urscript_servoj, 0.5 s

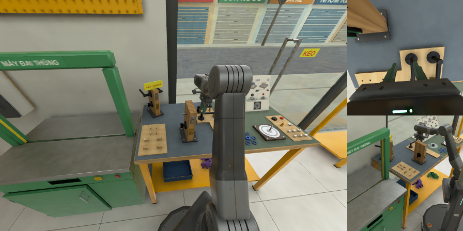R joints -48 46 56 4 79 84, 509 424 103, -6 4 -100, 60 80 0, 44. Torso joints 390. Base. Head 47 38. Camera -110 66 589, 54 58 -61, 73 -68 0
servoj([-0.8366, 0.7959, 0.9724, 0.0724, 1.3774, 1.4618])
rq_move(153)
set_torso([0.390])
set_base([0.000, 0.000, 0.0000])
set_head([0.8224, 0.6588])

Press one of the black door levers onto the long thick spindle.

servoj([-0.8950, 0.8515, 0.9432, -0.1394, 1.3386, 1.5658])
set_base([0.000, 0.000, 0.0006])
